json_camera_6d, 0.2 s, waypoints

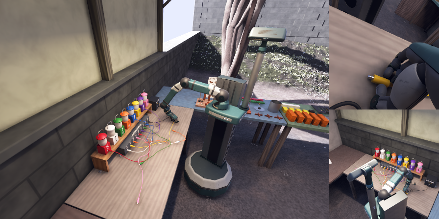R 111 142 1733, 11 77 63, 79 32 -52, 8, tips 18 31 105, 18 64 107, 7 43 73. Base. Camera 1752, 2 -86 -51
{"arm": {"position": [0.111, 0.142, 1.733], "rotation": [0.597, -0.561, 0.574, 0.795, 0.315, -0.519], "gripper": 0.008, "thumb": [0.018, 0.031, 0.105], "index": [0.018, 0.064, 0.107], "middle": [0.007, 0.043, 0.073]}, "base": [0.000, 0.000, 0.000]}

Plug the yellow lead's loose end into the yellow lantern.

{"arm": {"position": [0.110, 0.144, 1.734], "rotation": [0.595, -0.563, 0.574, 0.796, 0.313, -0.519], "gripper": 0.011, "thumb": [0.018, 0.031, 0.107], "index": [0.018, 0.062, 0.108], "middle": [0.007, 0.043, 0.073]}, "base": [0.000, 0.000, 0.000]}
